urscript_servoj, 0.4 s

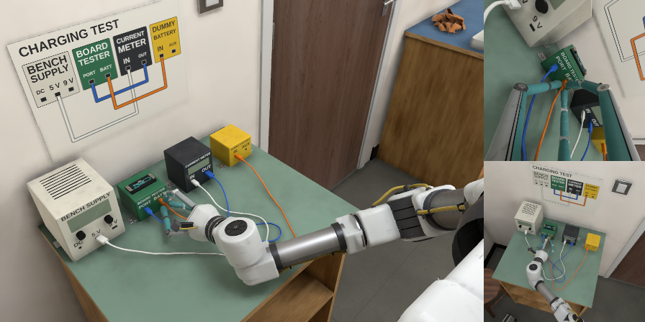R joints 35 27 -75 89 -36 -55 153, 709 -39 844, 94 6 -32, 22 -85 48, 10, tips 0 -13 199, 9 5 198, -10 5 199. Torso joints 387. Camera 13 280 1593, 60 -49 -64, -64 -77 -1
servoj([0.6115, 0.4714, -1.3129, 1.5530, -0.6248, -0.9658, 2.6777])
rq_move(240)
set_thumb([0.000, -0.013, 0.199])
set_index([0.009, 0.005, 0.198])
set_middle([-0.010, 0.005, 0.199])
set_torso([0.387])

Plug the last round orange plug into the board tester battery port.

servoj([0.6018, 0.4875, -1.3245, 1.5883, -0.6336, -0.9895, 2.6827])
rq_move(183)
set_thumb([0.000, -0.031, 0.200])
set_index([0.027, 0.016, 0.199])
set_middle([-0.027, 0.015, 0.200])
